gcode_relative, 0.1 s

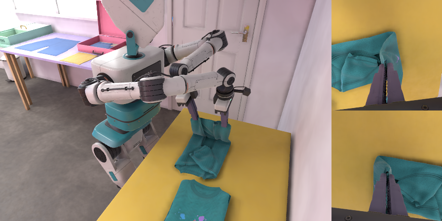R 493 109 172, 2 23 -97, 15 -96 -22, 4. L 358 79 175, 22 25 -94, -16 96 22, 4. Base. Camera 790 -758 811, -49 68 -54, 81 58 -1

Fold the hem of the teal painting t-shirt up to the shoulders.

T1 G91 G1 X1.1 Y-7.7 Z-1.4 A0.1 B0.1 C0.2 S1.2
T2 G91 G1 X1.5 Y-7.9 Z-1.4 A0.3 B0.2 C0.0 S0.8
